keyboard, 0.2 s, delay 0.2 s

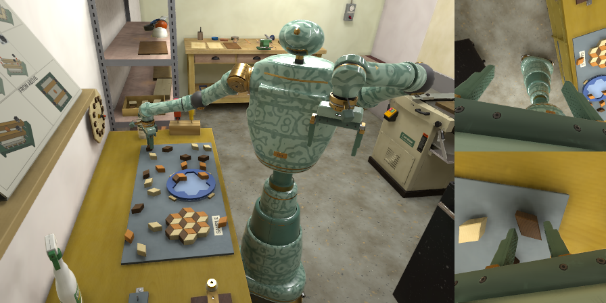R -401 891 1516, 0 100 0, -50 0 87, 43. L 310 433 757, 0 100 0, -92 0 39, 110. Base. Camera 935, 2 52 85, 100 -4 0

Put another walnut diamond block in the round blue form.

R> x20
